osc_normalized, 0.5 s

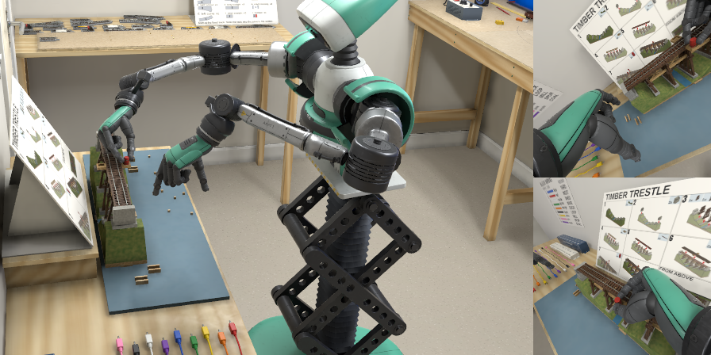R 601 -4 178, -23 65 -73, 94 35 1, 2, tips 16 34 124, 16 59 126, 7 44 67, -10 42 59, -22 40 54. L 505 232 202, 0 0 -100, -100 0 0, 67, tips 16 9 124, 15 -103 124, 6 -43 74, -10 -40 66, -22 -39 60. Base. Camera 777 1657 981, -28 -84 -46, -96 29 6

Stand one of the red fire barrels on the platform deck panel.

[0.002, 0.001, -0.015, 0.000, 0.000, 0.000, 1.00, 0.000, 0.000, 0.000, 0.000, 0.000, 0.000, 0.000, 0.000, 0.000, 0.000, 0.000, 0.000, 0.000, 0.000, 0.000, 0.000, 0.000, 0.000, 0.000, 0.000, 0.000, -0.40, 0.000, 0.000, 0.000, 0.000, 0.000, 0.000, 0.000, 0.000, 0.000, 0.000, 0.000, 0.000, 0.000, 0.000, 0.000, 0.000, 0.000, 0.000]
